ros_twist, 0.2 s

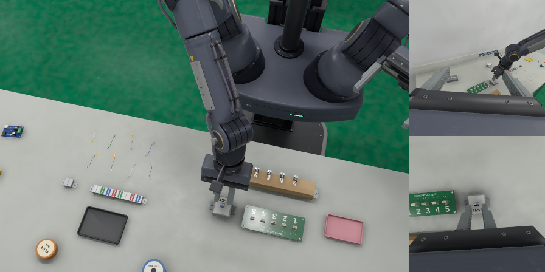R 497 -80 56, 29 0 -96, 0 -100 0, 20. L 325 205 319, 82 -55 -16, -56 -83 -4, 110. Camera 876 -5 1102, -45 -14 -88, -24 97 -3

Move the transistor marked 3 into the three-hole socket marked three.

right_twist: {linear: {x: 0.014, y: 0.002, z: -0.034}, angular: {x: 0.00, y: 0.00, z: 0.00}}
right_gripper: {position: 0.020}
left_twist: {linear: {x: 0.002, y: 0.000, z: -0.001}, angular: {x: 0.00, y: 0.00, z: 0.00}}
left_gripper: {position: 0.110}
